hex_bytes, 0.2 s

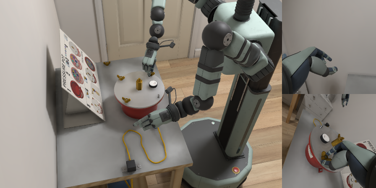R 44 968 1059, 0 100 -8, -42 -7 -90, 8, tips 13 23 104, 13 52 106, 6 36 55, -9 36 49. L -11 841 653, -82 57 3, 43 58 69, 13, tips 13 -21 104, 13 -58 105, 6 -37 62, -8 -34 55. Base. Camera 1101, 0 73 69, 100 0 0

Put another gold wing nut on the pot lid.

800800800800800800C718007DD8007FF8417F380080782C8007F382F800800800800800800D41800800800800800800800800800800800800800800800
